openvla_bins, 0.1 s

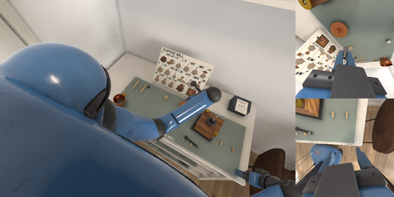R 475 370 605, 7 31 95, 95 25 -16, 69. L 272 9 816, -17 12 98, -93 31 -20, 14. Base. Camera 882, 0 -54 -84

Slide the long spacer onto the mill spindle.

128 128 128 128 128 128 188 144 134 111 127 132 134 28 128 128 128
